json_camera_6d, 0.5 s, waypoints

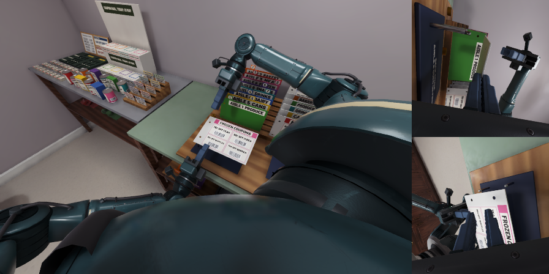R 38 -117 527, -44 83 36, 42 -16 89, 16. L 0 41 520, 48 -76 43, -8 -53 -85, 2. Base. Head -35 49. Camera 515, 0 -66 -75
{"right": {"position": [0.038, -0.117, 0.527], "rotation": [-0.797, -0.538, 0.274, 0.419, -0.165, 0.893], "gripper": 0.016}, "left": {"position": [0.000, 0.041, 0.520], "rotation": [-0.874, -0.372, 0.314, -0.080, -0.526, -0.847], "gripper": 0.002}, "base": [0.000, 0.000, 0.000], "head": [-0.619, 0.852]}

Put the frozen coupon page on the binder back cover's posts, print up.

{"right": {"position": [-0.007, -0.083, 0.561], "rotation": [-0.848, -0.456, 0.269, 0.497, -0.510, 0.702], "gripper": 0.016}, "left": {"position": [0.020, 0.047, 0.526], "rotation": [-0.873, -0.370, 0.318, 0.002, -0.654, -0.757], "gripper": 0.000}, "base": [0.000, 0.000, 0.000], "head": [-0.618, 0.851]}
